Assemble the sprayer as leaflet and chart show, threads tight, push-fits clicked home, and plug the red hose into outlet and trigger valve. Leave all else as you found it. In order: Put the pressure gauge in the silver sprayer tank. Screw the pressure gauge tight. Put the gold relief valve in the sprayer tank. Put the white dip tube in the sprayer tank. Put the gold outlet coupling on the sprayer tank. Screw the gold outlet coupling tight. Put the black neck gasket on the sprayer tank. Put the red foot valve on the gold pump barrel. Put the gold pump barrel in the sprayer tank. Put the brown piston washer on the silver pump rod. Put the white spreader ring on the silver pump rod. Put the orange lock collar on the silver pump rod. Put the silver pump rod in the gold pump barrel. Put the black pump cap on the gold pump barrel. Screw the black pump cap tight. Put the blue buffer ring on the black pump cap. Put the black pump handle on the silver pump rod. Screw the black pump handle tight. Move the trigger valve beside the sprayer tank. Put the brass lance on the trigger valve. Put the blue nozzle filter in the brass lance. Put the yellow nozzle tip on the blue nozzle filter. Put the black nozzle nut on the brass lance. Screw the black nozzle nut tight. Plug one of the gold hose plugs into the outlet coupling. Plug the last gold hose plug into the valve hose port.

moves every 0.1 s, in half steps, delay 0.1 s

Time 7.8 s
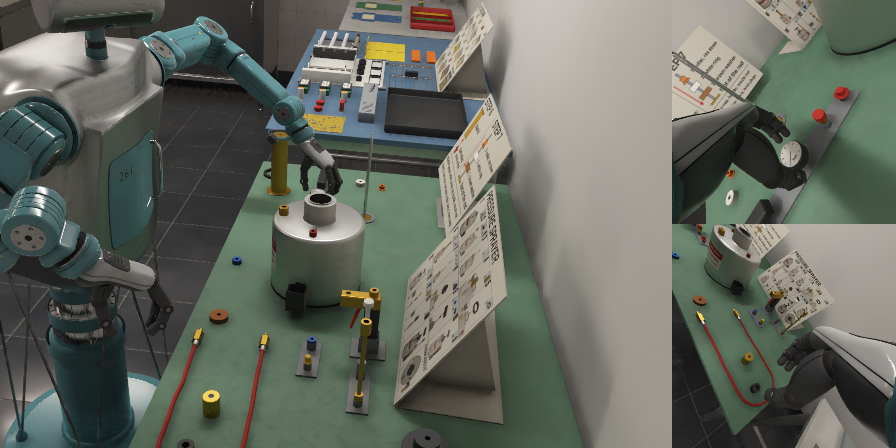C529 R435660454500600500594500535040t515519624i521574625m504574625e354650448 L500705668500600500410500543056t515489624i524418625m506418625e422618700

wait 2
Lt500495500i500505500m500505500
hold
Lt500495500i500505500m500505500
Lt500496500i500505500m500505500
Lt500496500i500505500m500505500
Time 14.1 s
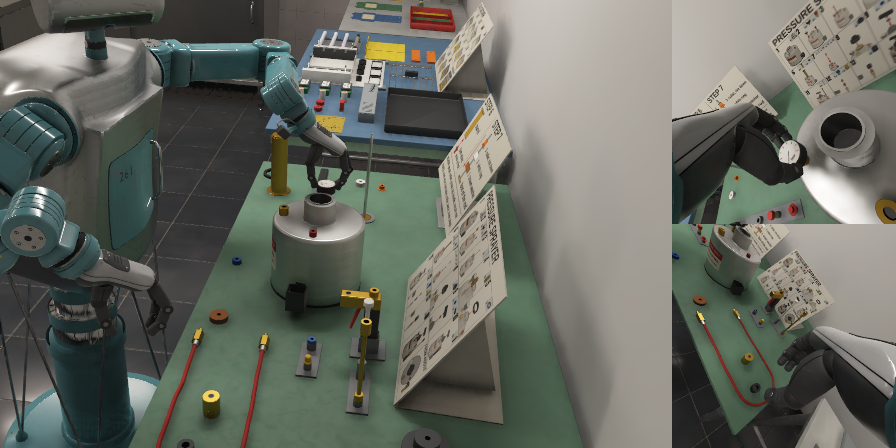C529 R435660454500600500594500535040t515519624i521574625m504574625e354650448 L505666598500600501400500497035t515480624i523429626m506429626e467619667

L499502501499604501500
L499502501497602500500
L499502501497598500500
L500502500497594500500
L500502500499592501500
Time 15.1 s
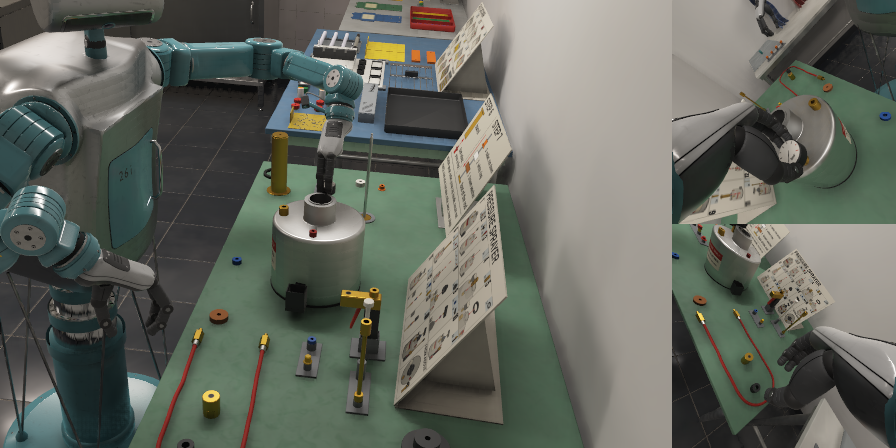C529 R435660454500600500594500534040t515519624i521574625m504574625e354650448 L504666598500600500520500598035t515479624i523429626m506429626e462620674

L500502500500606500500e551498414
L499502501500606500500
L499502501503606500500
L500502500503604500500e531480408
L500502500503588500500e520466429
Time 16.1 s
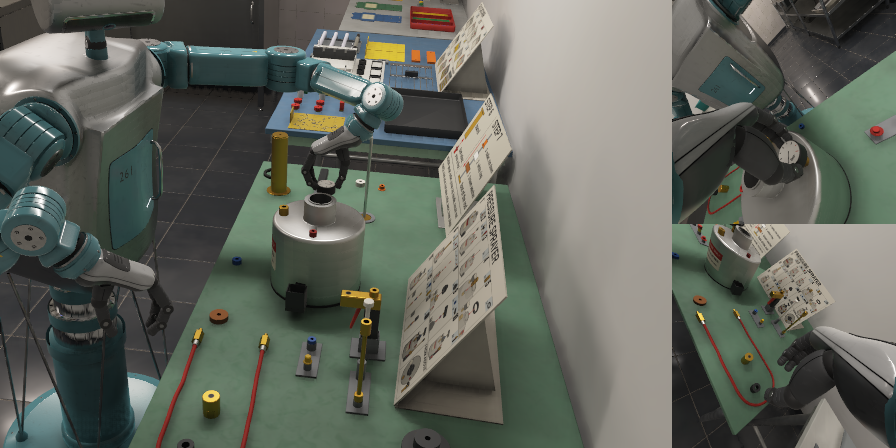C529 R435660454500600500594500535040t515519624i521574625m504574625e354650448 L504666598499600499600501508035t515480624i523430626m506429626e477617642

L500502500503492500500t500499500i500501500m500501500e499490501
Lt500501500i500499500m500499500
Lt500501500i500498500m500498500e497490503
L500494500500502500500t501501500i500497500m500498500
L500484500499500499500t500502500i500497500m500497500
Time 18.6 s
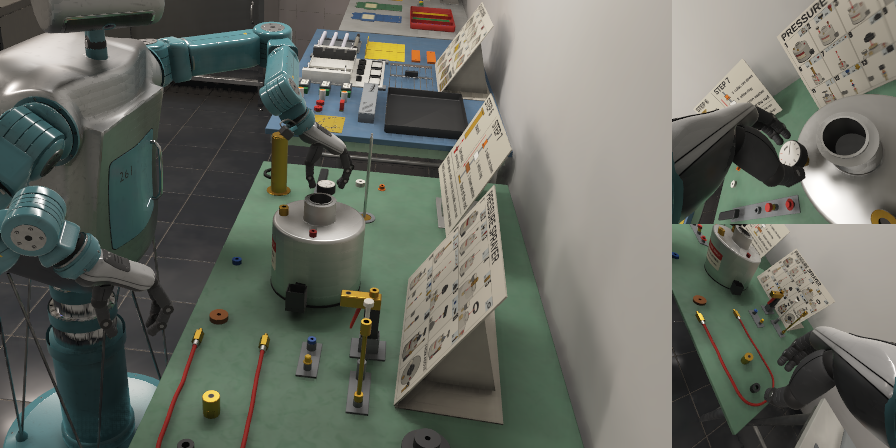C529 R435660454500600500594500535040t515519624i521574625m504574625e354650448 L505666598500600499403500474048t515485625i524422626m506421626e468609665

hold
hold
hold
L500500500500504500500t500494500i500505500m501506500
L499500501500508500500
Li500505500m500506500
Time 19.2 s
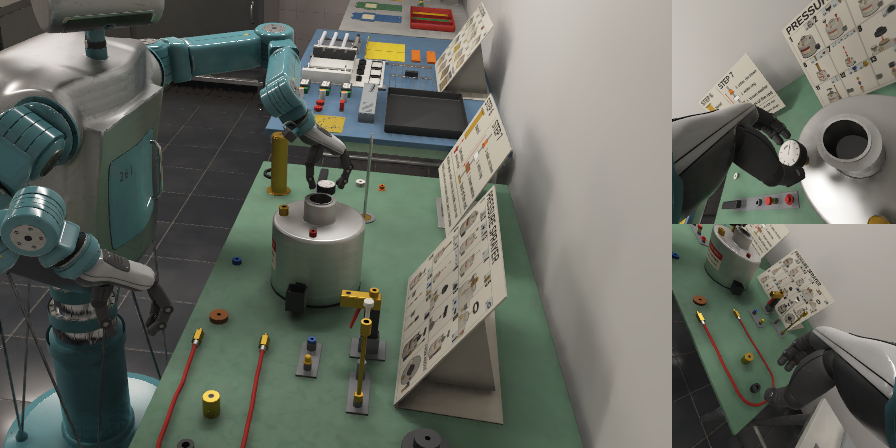C529 R435660454500600500594500534040t515519624i521574625m504574625e354650448 L505666598500600500404500472046t515484625i524423626m506422626e469609663

L500502500500504500500t500495500i500506500m500506500
Lt499500500i500501500m500506500
L500500500500510500500t500495499i500502500m500503499
L500500500500542500500t501490498i500504499m500504498
L499502499499578501500t501487497i500505498m500505497
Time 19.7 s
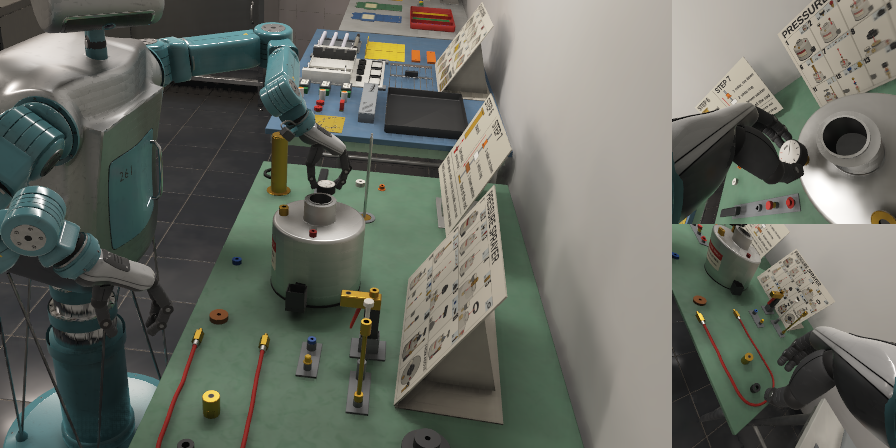C529 R435660454500600500594500534040t515519624i521574625m504574625e354650448 L505666598500600500402500478037t515480625i524427626m506429626e468610665

L499500499499600501500t500490498i500504499m500504498e448502570
L500500500500606500500t500490498i499504499m500505498
L500500500499598499500t500489498i499505499m500506498e462490541
L499500501497590500500t500488497i499506499m500507498
L500500500499586501500
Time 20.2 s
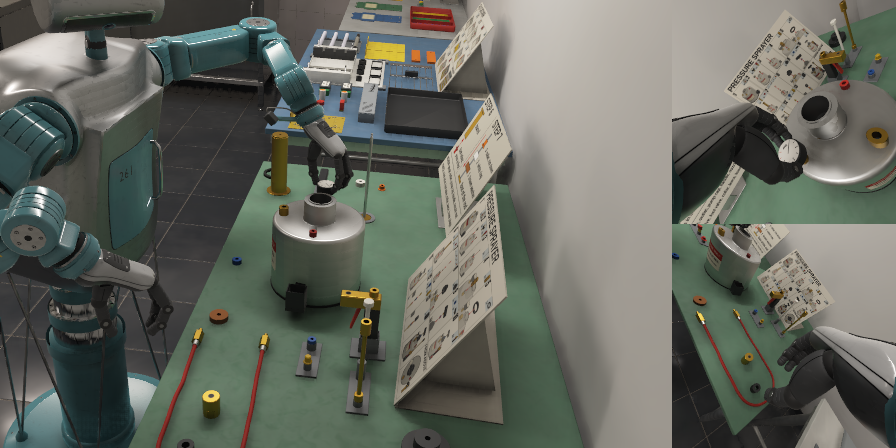C529 R435660454500600500594500534040t515519624i521574625m504574625e354650448 L505666598500600501418499558035t516478624i524428625m506428625e457609680

L500500500500582500500
L500500500499580499500
L500500500499584499500e525508474
L499500499500592500500
L499500499500600500500
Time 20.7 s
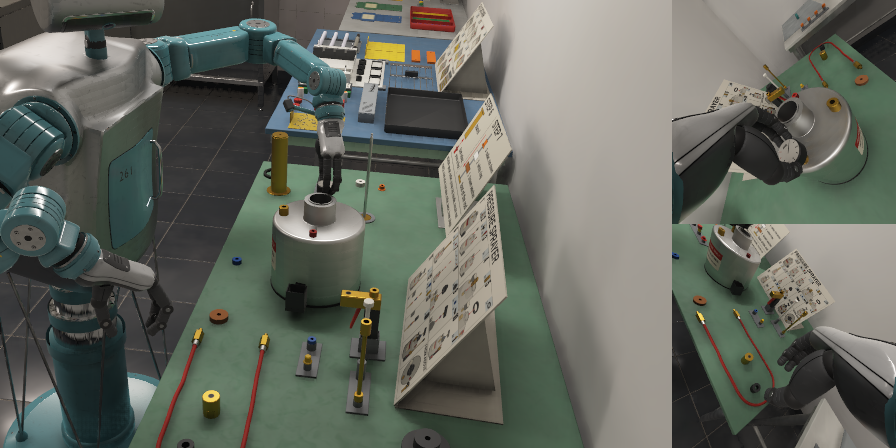C529 R435660454500600500594500534040t515519624i521574625m504574625e354650448 L505666598500600500481500598035t515478624i524428625m506428625e459611678

L499500499500606500500
L499500499500612500500e554508413
L497500500500614500500
L499498501501614499500
L499500501501614499500e536494400
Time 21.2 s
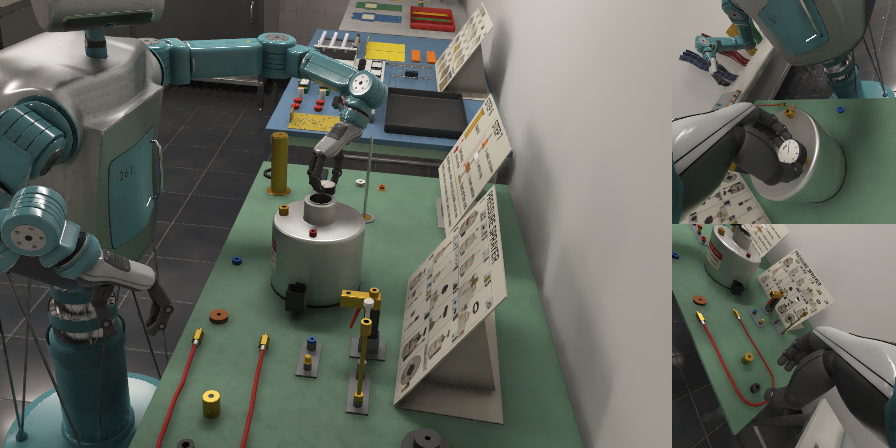C529 R435660454500600500594500534040t515519624i521574625m504574625e354650448 L505666598500600499571501570035t515478624i524428625m506428625e472615659

L500500500501604499500
L500498500503562500500
L499498501503522500500
hold
hold
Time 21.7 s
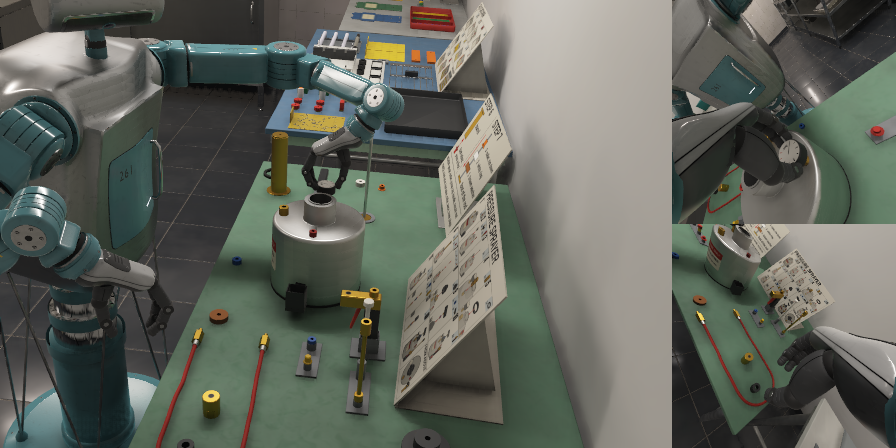C529 R435660454500600500594500535040t515519624i521574625m504574625e354650448 L505666598499600499600501508035t516479624i524429625m506429625e477614641

L499498501503496497500t501491499i499503499m500504499
L499498501501492499500t500497500i500501500m500501500
L499498501501492499500t500501500i500499500m500499500
Li500498500m500498500
L501492501501504499500t501501500i500497500m500498500
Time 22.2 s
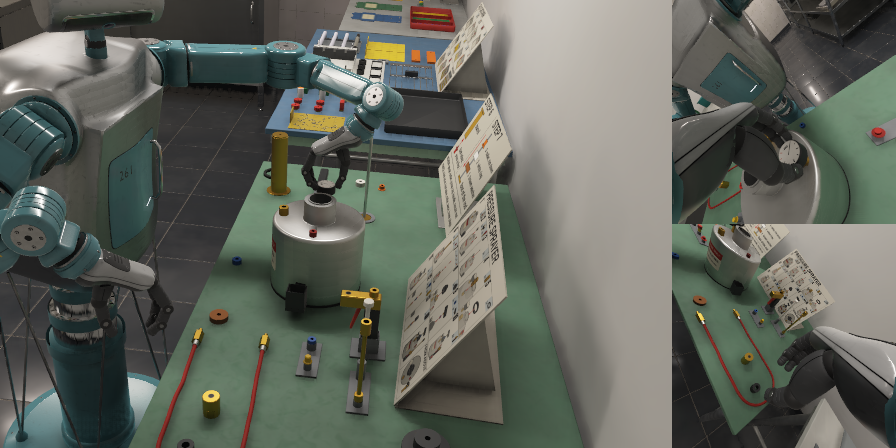C529 R435660454500600500594500534040t515519624i521574625m504574625e354650448 L504666598499600500599501512037t515481624i524428625m506428625e477614642

L501484501500500500500t501502500i500497500m500497500
L500488500500460500500t500504500i500496500m500496500
L500496500500414500500t500503500m500496500e481498570
L500498503500392500500i500497500m500497500
L501492501500386500500
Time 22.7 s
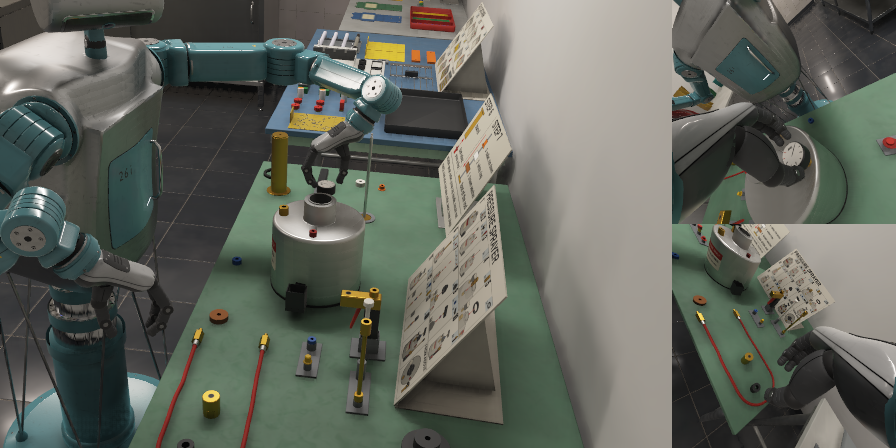C529 R435660454500600500594500534040t515519624i521574625m504574625e354650448 L504664598500600500592500539046t515484624i524423625m506424625e476613649

L500494500499386499500e451492602
L500498500499386499500
L499500501499388499500
L500498500497392500500e448478564
L499498499497402500500
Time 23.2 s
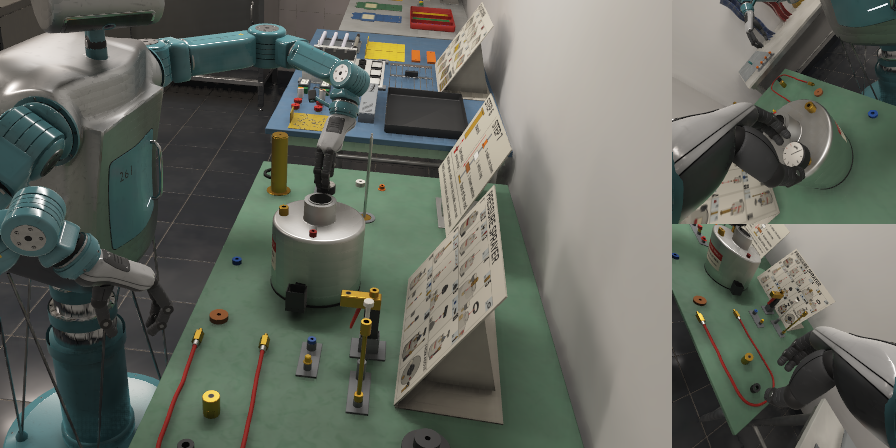C529 R435660454500600500594500535040t515519624i521574625m504574625e354650448 L505663599500600502513498599047t515484624i524422625m506422625e463611673

L499498499499412499500
L499502499499418499500
L500500500499420499500
L499500499497420500500e503508497
L500500500500414500500e515526490
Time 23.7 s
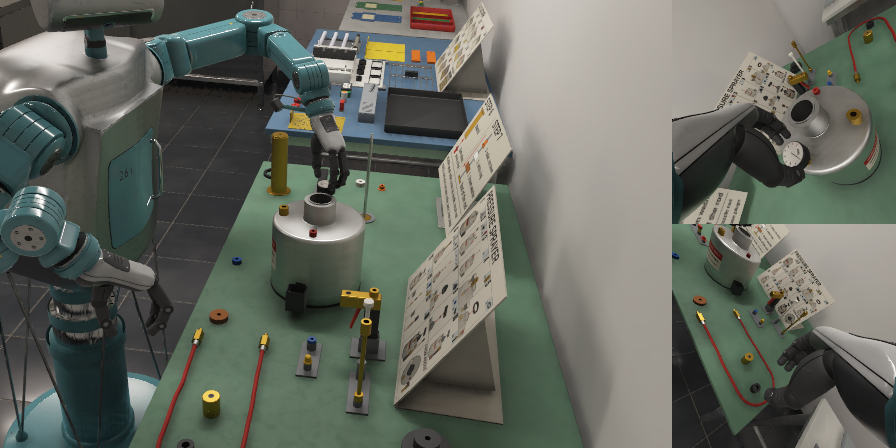C529 R435660454500600500594500534040t515519624i521574625m504574625e354650448 L504663598500600501436499577047t515484624i524422625m506422625e456606681

L503504500500404500500
L504508498499394499500
L501514499500390497500
L501516499501402499500
L501510499501442499500
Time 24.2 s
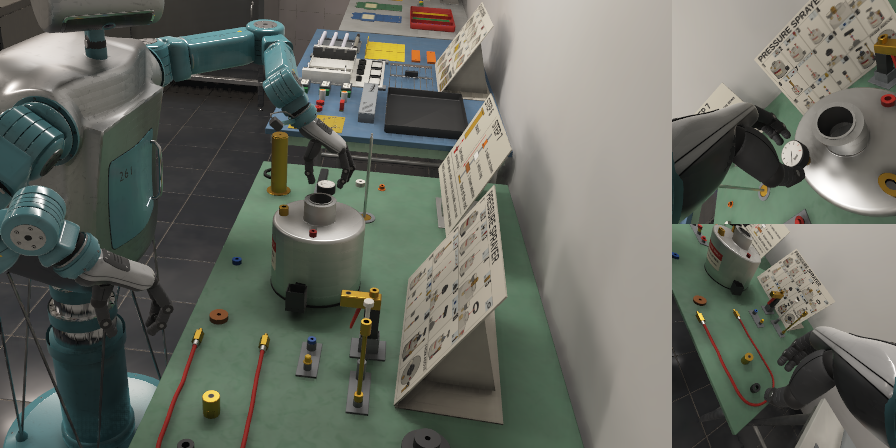C529 R435660454500600500594500534040t515519624i521574625m504574625e354650448 L504665598500600499400500498047t515484624i524422625m506422625e465610670

hold
L499500501501496501500
hold
hold
hold
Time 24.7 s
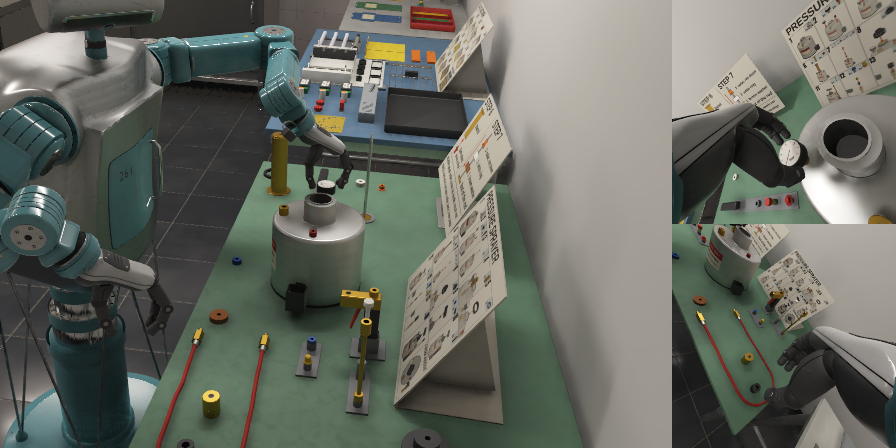C529 R435660454500600500594500535040t515519624i521574625m504574625e354650448 L505666598500600500404500472047t515484624i524422625m506422625e469611664

L499502501500504500500t500495500i500504500m500504500
L500502500500508500500t500494500i500505500m500505500
Lm500505500
L500500500500504500500t500496500i500504500m500505500
L500500500500504500500t500501500i500504500m500505500
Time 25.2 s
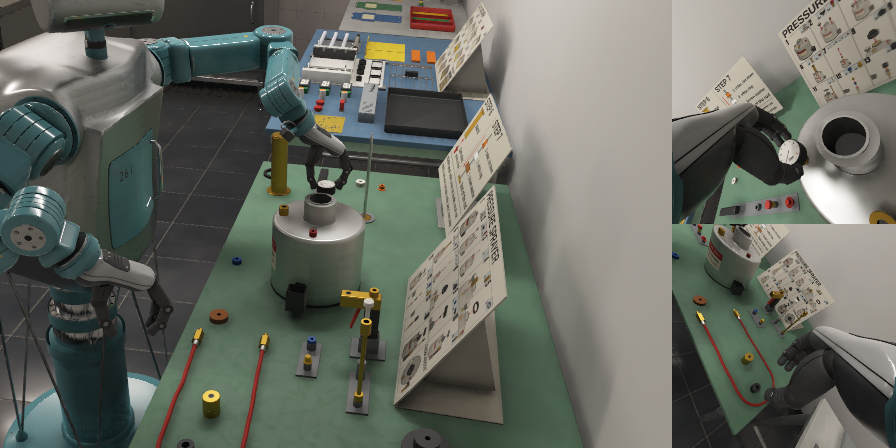C529 R435660454500600500594500534040t515519624i521574625m504574625e354650448 L505666598500600500403500476039t515480624i524426625m506427625e469611665

L500500500500510500500t500499500i500499500m500501500
L500500500500542500500t500494499i500501500m500502499e478494535
L497500500500578500500t501488498i499503499m500504498
L499500501500598500500t501486497i499506499m500506498
L500500500499604501500t500489498e451500558
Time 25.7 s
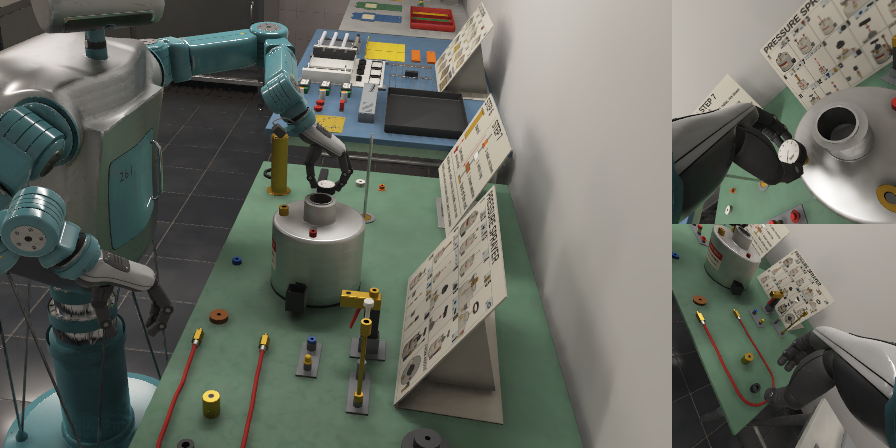C529 R435660454500600500594500535040t515519624i521574625m504574625e354650448 L504666598500600501400500507036t516479624i524427625m506428626e464611672

L500498500499598501500t499488498i500507499m500508498
L500498500497590500500e478492520
L500500500497586500500
L499500501500584500500
L500500500500584500500
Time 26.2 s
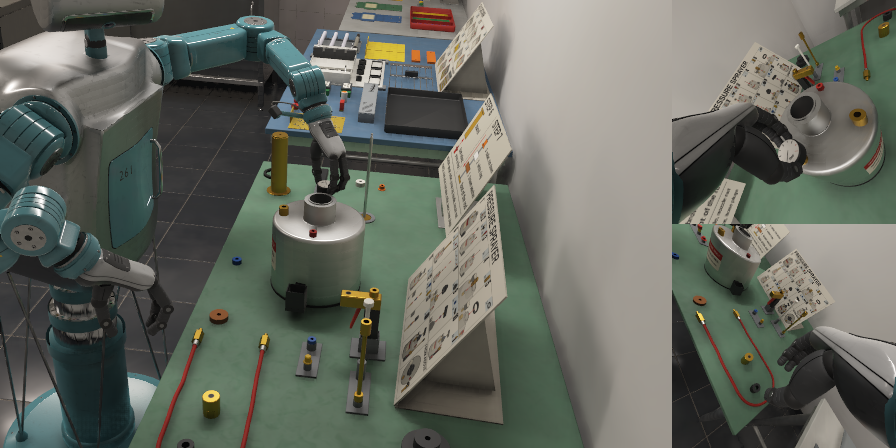C529 R435660454500600500594500534040t515519624i521574625m504574625e354650448 L504666598499600500441499581035t515478624i524428625m506428625e456610681

L500500500500588500500e527510471
L500498500499596499500
L500498500500604500500
L500500500500608500500e554512425
L500500500500612500500
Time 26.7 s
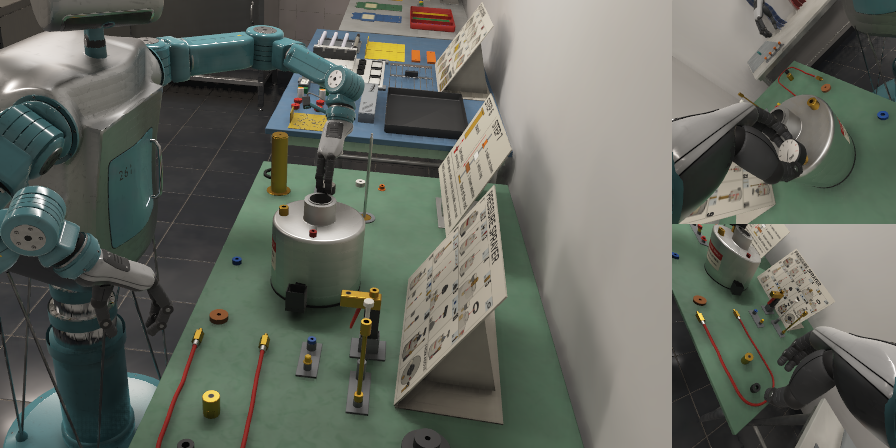C529 R435660454500600500594500534040t515519624i521574625m504574625e354650448 L505666598500600501522499598035t515478624i524428625m506428626e464614672

L499498499500614500500
L497500500500614500500e542496400
L499500501501612499500
L500498500501596499500
L500498500503554500500
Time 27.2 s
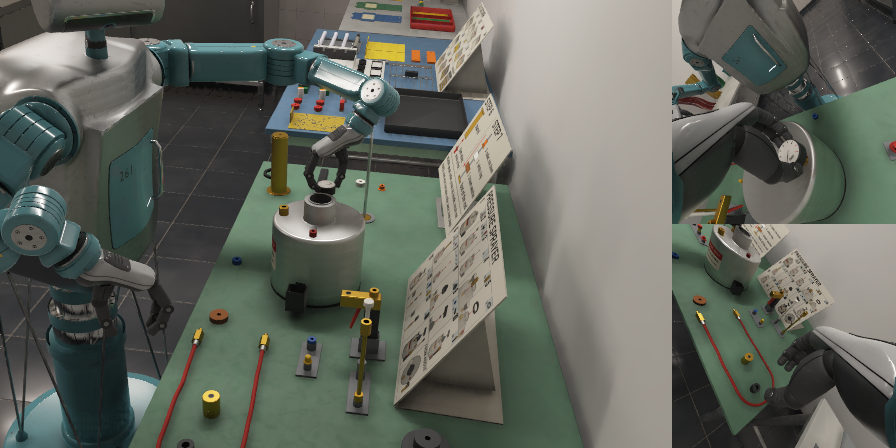C529 R435660454500600500594500534040t515519624i521574625m504574625e354650448 L505666598500600499595500531035t515478624i524429625m506429625e476615647

hold
L499498501501502499500
hold
L499498501500498500500t500492499i499503500m500504499
L499498501500494500500t500499500i500501500m500501500
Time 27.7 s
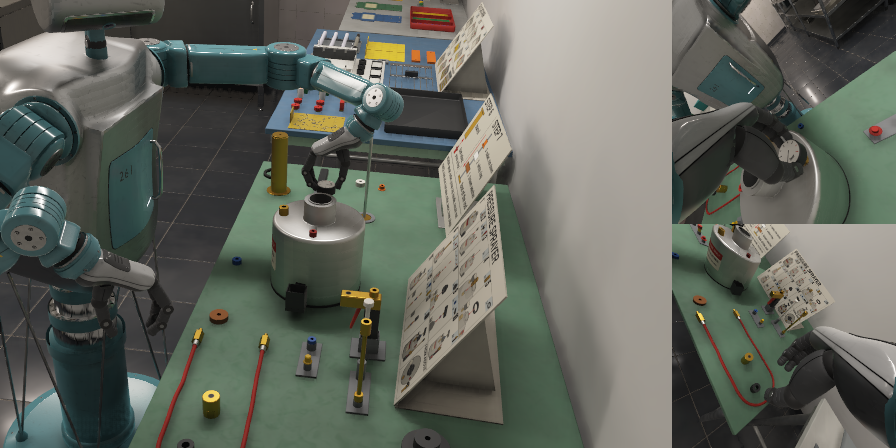C529 R435660454500600500594500534040t515519624i521574625m504574625e354650448 L505666598500600500600500508035t515479625i524429625m506429625e477615642

L499500501501492499500t500501500i500499500m500499500
L500500500t500501500i500498500m500498500
L500496500t501501500i500497500m500498500
L500488500500504500500t501502500i500497500m500497500
L500486500500490500500t501505500i500495500m500495500
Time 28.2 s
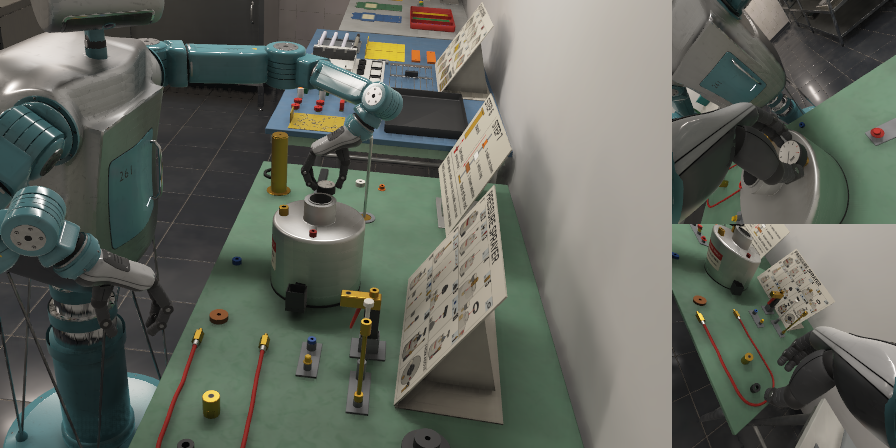C529 R435660454500600500594500534040t515519624i521574625m504574625e354650448 L504666598500600500599500511040t515481625i524426625m506426626e477615643

L500492500500446500500t500504500e491494541
L501498501500406500500e477496577
L500494503500390500500
L499492501497388500500t500500499
L499496499497388500500e448494599
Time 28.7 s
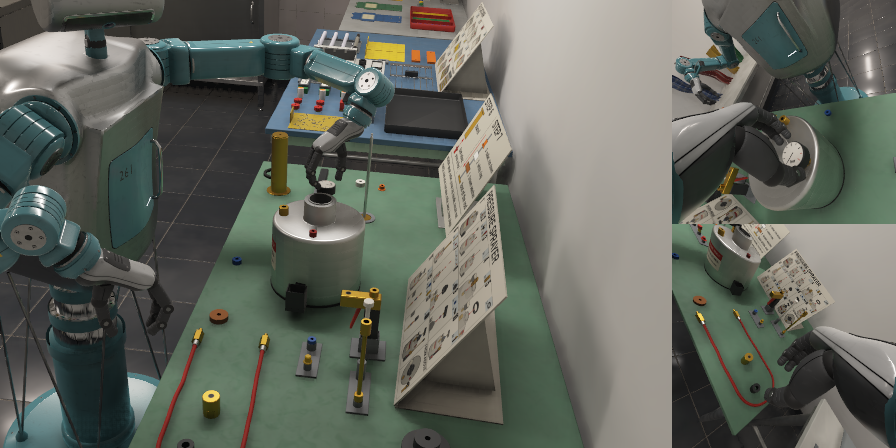C529 R435660454500600500594500535040t515519624i521574625m504574625e354650448 L505663599500600501571499570048t516485625i524422625m506422626e473613656

L500498500499388501500
L500500500499388501500
L500500500499394499500e451478561
L500500500499404499500
L499498499499412499500
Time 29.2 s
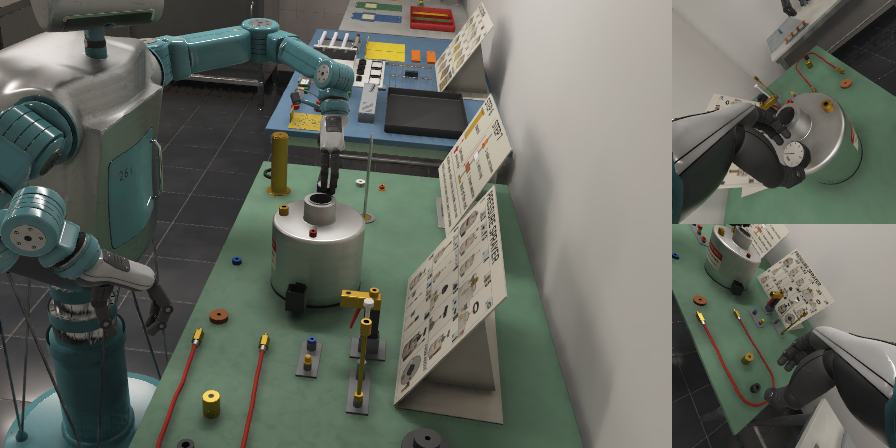C529 R435660454500600500594500534040t515519624i521574625m504574625e354650448 L505663599500600502480498598048t516485624i524422625m506422626e460610677

L497500500499418499500
L499500499499420499500
L499500499499420501500e506514497
L501502499499412499500e522534480
L503508500499400499500
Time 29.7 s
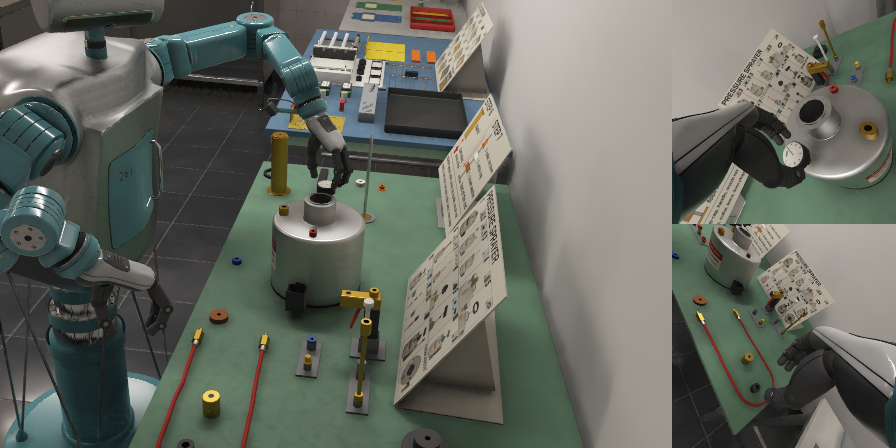C529 R435660454500600500594500535040t515519624i521574625m504574625e354650448 L504663598499600501418499557048t516485624i524422625m506422626e456608680

L501510499499392499500
L501516499500388500500e560500419
L501514499501416499500
L500506500504460498500
L499502501503490500500
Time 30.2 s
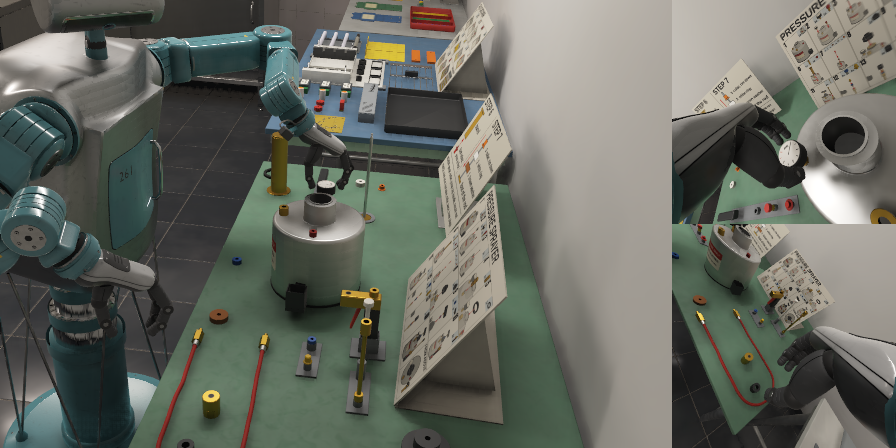C529 R435660454500600500594500535040t515519624i521574625m504574625e354650448 L505666598500600499403500476048t516485624i524422625m506422626e468611666

hold
hold
L500500500500504500500t500497500i500504500m501504499
L500500500500508500500t500495500i500505500m501506499
Li500505500
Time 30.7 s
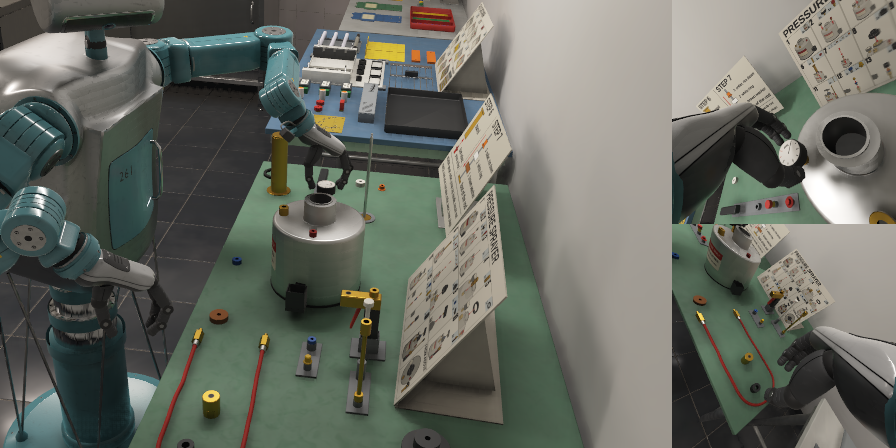C529 R435660454500600500594500535040t515519624i521574625m504574625e354650448 L505666598500600500403500476045t516484624i524424625m506424625e469611664

L500502500500504500500t499496500i500505500m500505500
Lt499496500i500505500m500504500
L500500500499510501500t500501500i499501500m499500500
L500500500500542503500t500496499i499502499m500501499
L497502500501578501500t501491499i499504499m500504499
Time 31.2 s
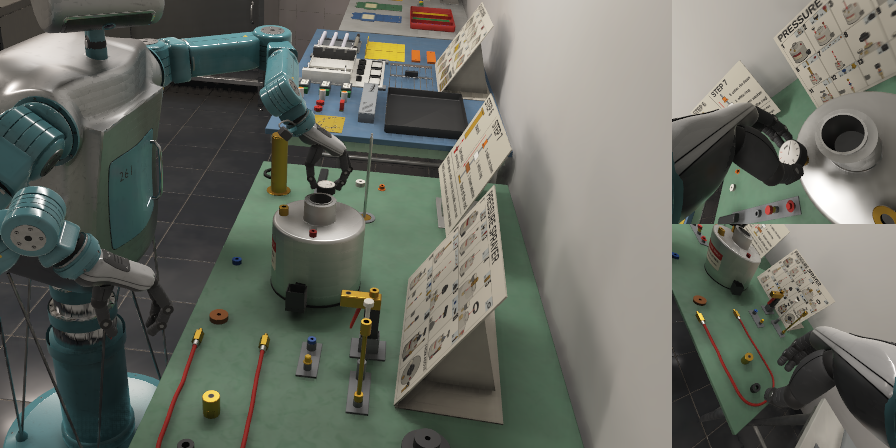C529 R435660454500600500594500534040t515519624i521574625m504574625e354650448 L505666598500600500401500485038t515481624i524428626m506428625e468611666

L497500500500598500500t501488498i499506498m500506498e448500570
L499500501497604500500
L499500501499598501500t500490498i499508499m500507498e463490539
L499500501499590501500
L500500500497584500500
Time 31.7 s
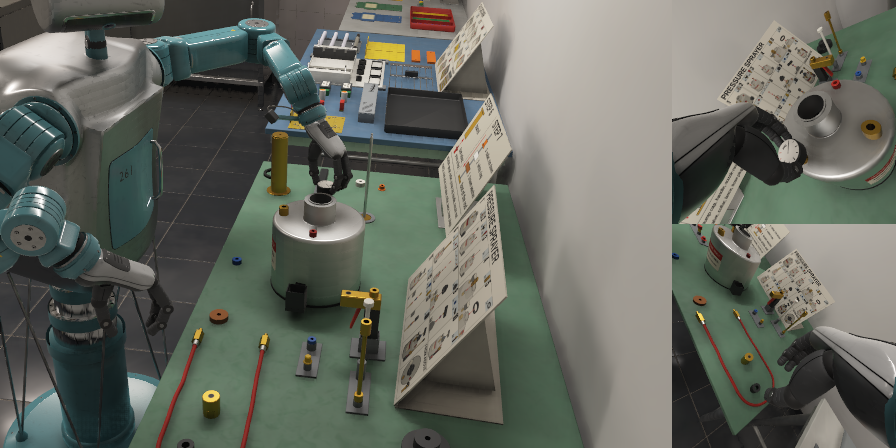C529 R435660454500600500594500534040t515519624i521574625m504574625e354650448 L504666598499600501425499566035t516478624i523428625m506428625e457611680

L499500501497582500500
L500500500500584500500e515504487
L500500500500590500500
L500500500500598500500
L499500501500606500500e548514438
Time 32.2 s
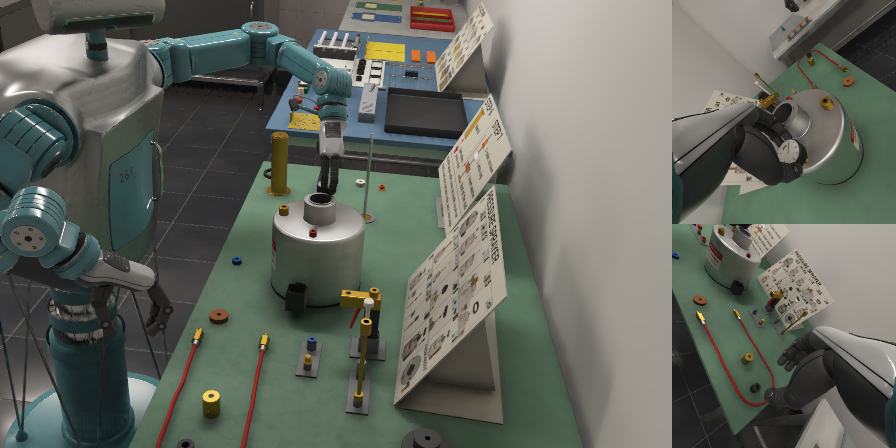C529 R435660454500600500594500535040t515519624i521574625m504574625e354650447 L505666598500600500495500600035t516478624i524428626m506428625e459612678

L499500501500610500500
L500500500500612500500
L500500500500614500500e549502401
L500500500500614500500
L500500500501612499500
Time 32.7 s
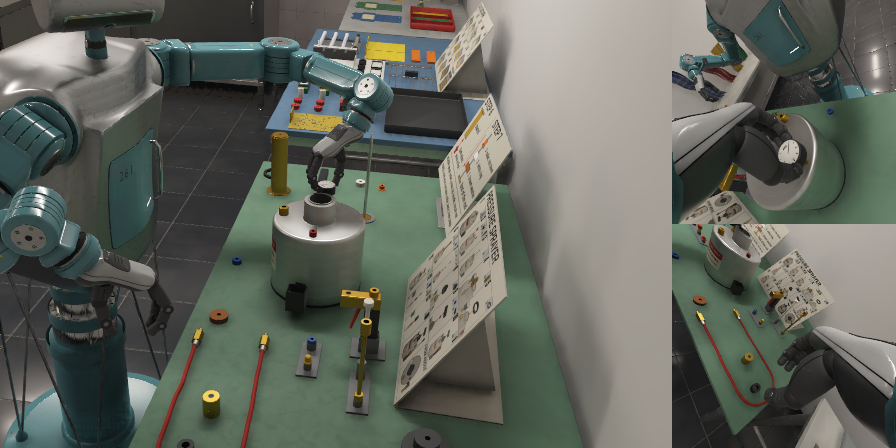C529 R435660454500600500594500534040t515519624i521574625m504574625e354650448 L505667598500600499583501556035t515479624i523429626m506428625e473616657

L500500500501590499500e520492426
L500498500503548500500
hold
L500500503501502499500t499488498i500506499
hold
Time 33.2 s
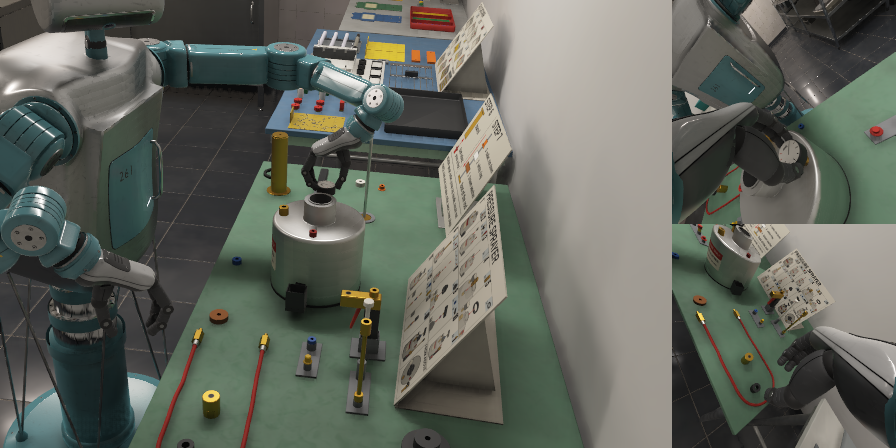C529 R435660454500600500594500535040t515519624i521574625m504574625e354650448 L504667598499600500600501508035t516479624i524429626m506429625e478615641

hold
L500500500500496500500t500493499i499503499m500503499
L500500500500492500500t501499500i499500500m500501500
Lt501501500i500499500m500499500
L500498500t501502500i500498500m500499500
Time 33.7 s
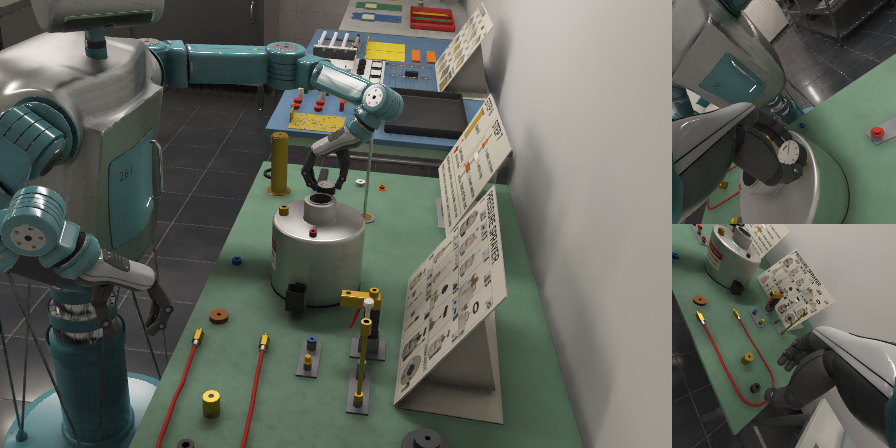C529 R435660454500600500594500535040t515519624i521574625m504574625e354650448 L504667598500600500599500511037t514480624i524429626m506428625e477615642

L500490500500502500500t501502500i500498500m500498500
L500484500500500500500t501502500i500497500m500497500e500480500
L500488500500460500500t500504500i500494500m500495500e494480530
L500496500501416499500t500502500e482490568
L500496503500394500500i500497500
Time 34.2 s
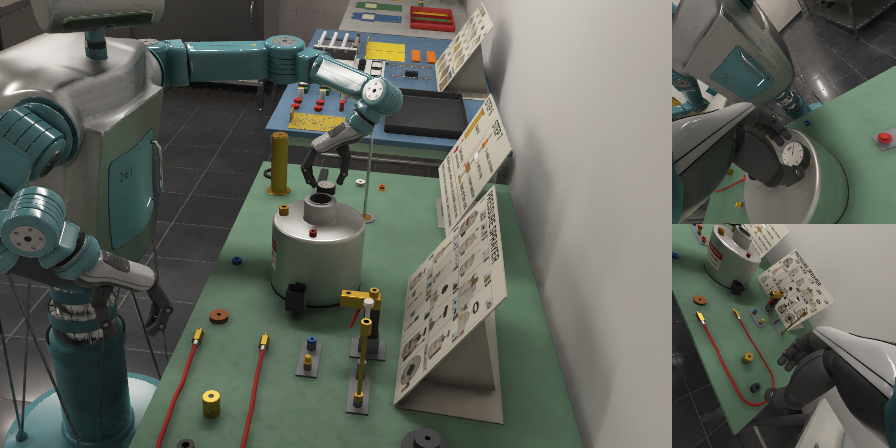C529 R435660454500600500594500534040t515519624i521574625m504574625e354650448 L505664598500600500595500530045t515484624i524423626m507423625e477612645

L499492501500388500500
L500494500499386501500
L500496500497388500500
L500498500499390499500e444484580
L500500500499392499500
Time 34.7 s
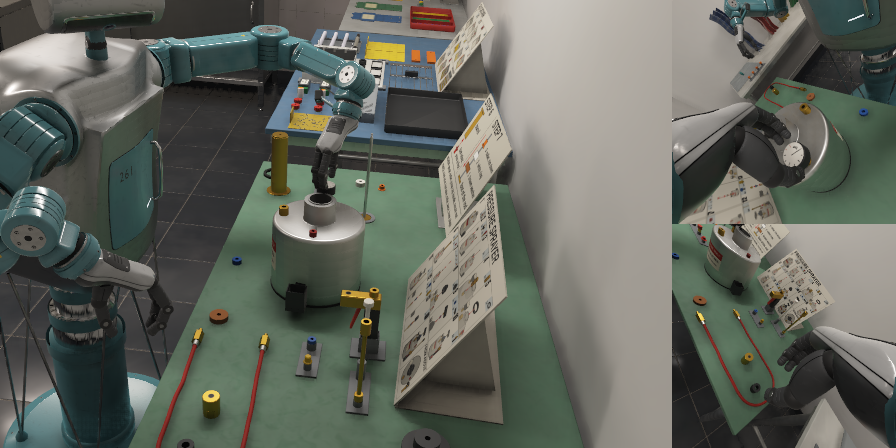C529 R435660454500600500594500535040t515519624i521574625m504574625e354650448 L505663598500600501525499597047t515484624i524422626m507422625e466612669

L499500499497402500500
L499500499497412500500
L500500500499416499500
L497500500499418499500
L499500499500420500500e501504501
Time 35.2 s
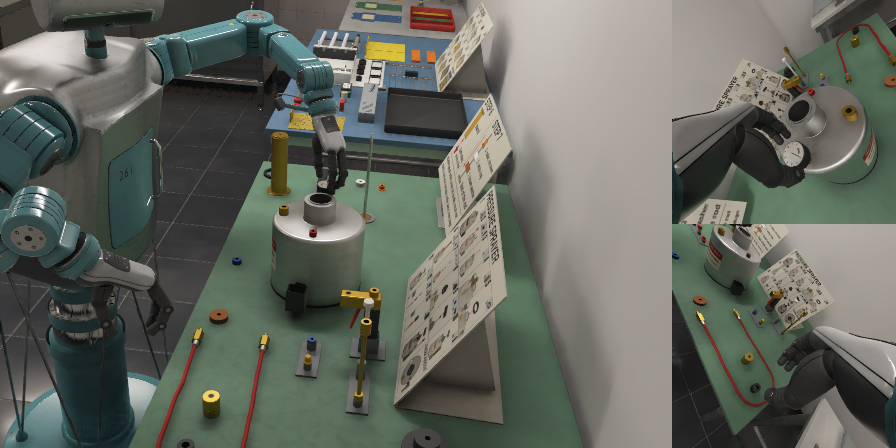C529 R435660454500600500594500534040t515519624i521574625m504574625e354650448 L504663598500600501443499582047t515484624i524422626m507422625e456606680

L501502499500414500500e515524490
L503506500500402500500e532530469
L503508500499392499500
L501514499500388497500
L501514499501408499500e551502425
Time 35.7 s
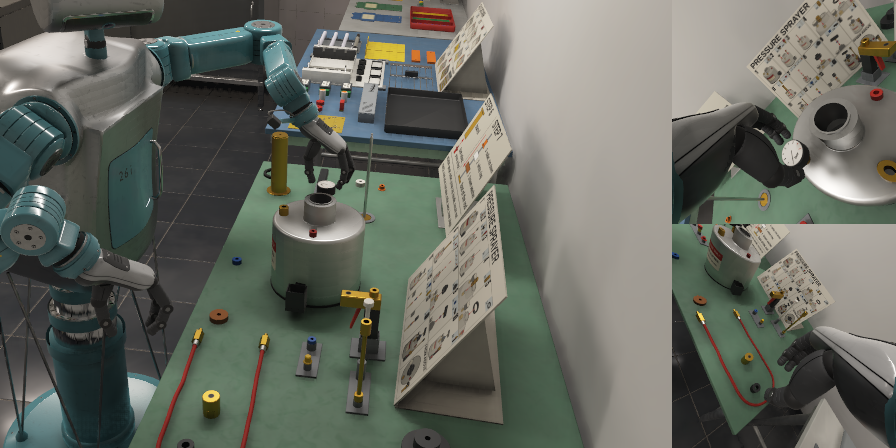C529 R435660454500600500594500535040t515519624i521574625m504574625e354650448 L504665598499600500400499509047t515484624i524422626m507422625e462610675

L501508499501452499500
hold
L499502501501498501500
hold
L500500500500500500500
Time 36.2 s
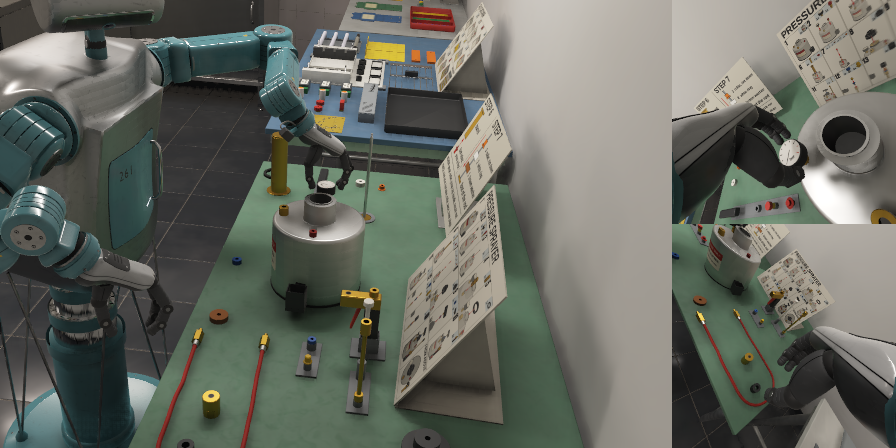C529 R435660454500600500594500535040t515519624i521574625m504574625e354650448 L505666598500600500403500477047t515484624i524422626m507422625e468611665

L500500500
hold
L500500500500502500500t500495500i500506500m500505500
L500500500500506500500
L500500500500506500500t500495500i500506500m500505500
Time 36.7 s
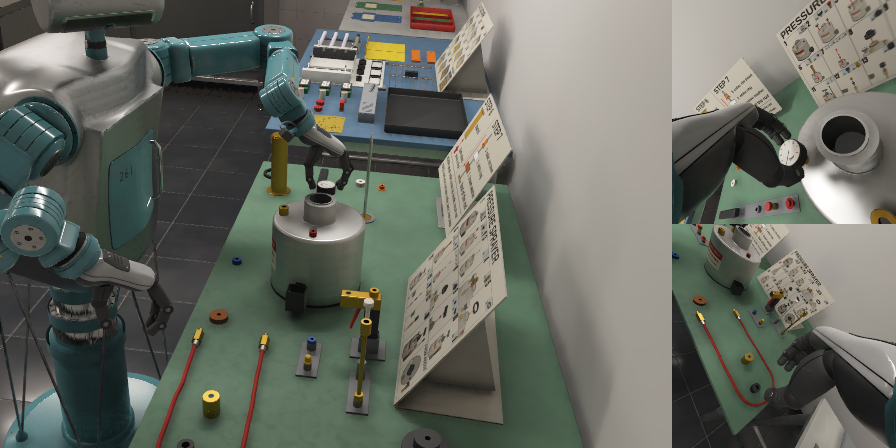C529 R435660454500600500594500534040t515519624i521574625m504574625e354650448 L505666598500600500402500478042t515482624i524425626m507424625e468611665

L500500500500506500500t500496500i500506500m500505500
Lt500502500i500501500m500505500
Lt500499500i500502499m500501500
L499500499500520500500t500494499i499504499m500502499
L499502499501558501500t501488498i499506498m500503498
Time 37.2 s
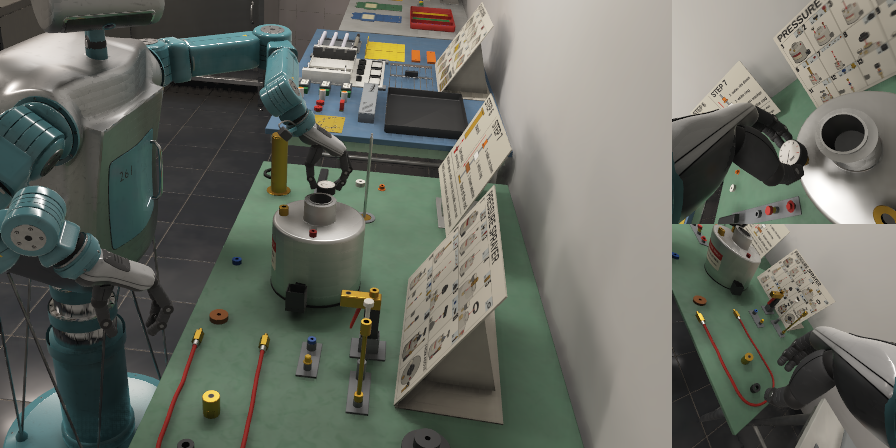C529 R435660454500600500594500534040t515519624i521574625m504574625e354650448 L505666598500600500401500483038t515481624i524428625m506428626e468611666

L499502501500588503500t500491499i499505500
L499500501499600501500t500491499i500506499m500505499e450498562
L499500501497600500500t500490498i499507499m500506499
L499500501497594500500t500488498i499508499e470490532
L499502501500586500500m500507498
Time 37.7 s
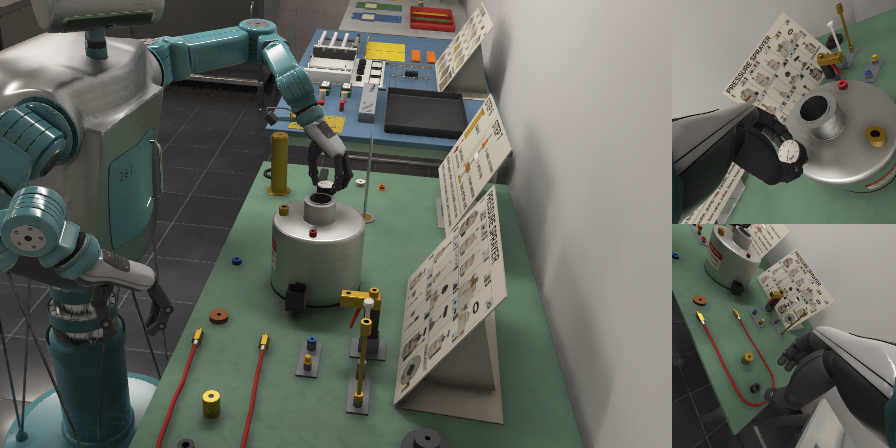C529 R435660454500600500594500534040t515519624i521574625m504574625e354650448 L504667598499600500420499560035t516478624i524429626m506428625e458611679

L499500501500582500500i499508498
L499500501499582501500
L500502500499584501500e521508478
L500500500500592500500
L500500500500602500500
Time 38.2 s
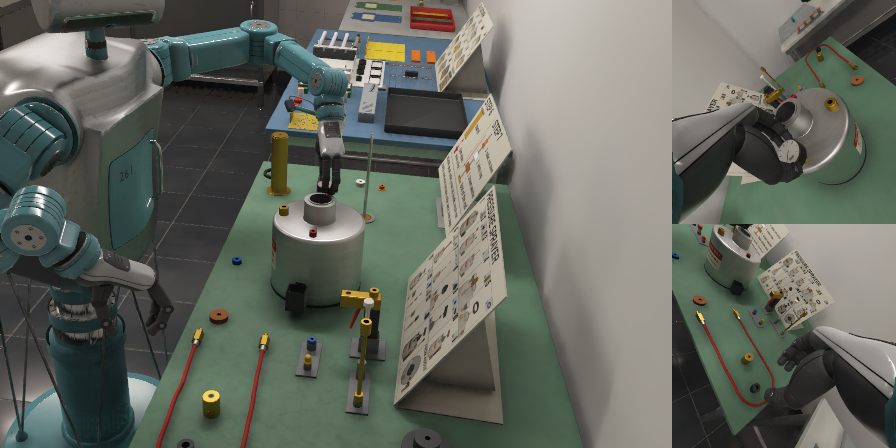C529 R435660454500600500594500535040t515519624i521574625m504574625e354650448 L504667598499600500485499599035t515478624i524429625m506428625e458612679

L500500500500608500500e550516432
L500500500499610499500
L500500500499612499500e551504408
L500500500500612500500
L500500500501612499500
